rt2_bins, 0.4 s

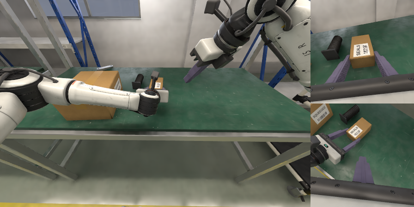R 527 -124 158, 46 26 -85, 49 -87 0, 0. L 627 5 38, 91 -8 -41, -8 -100 0, 73. Camera 154 1 358, 75 1 -67, 1 -100 0

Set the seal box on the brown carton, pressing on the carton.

0 128 128 128 128 128 128 255 132 129 166 128 128 128 127
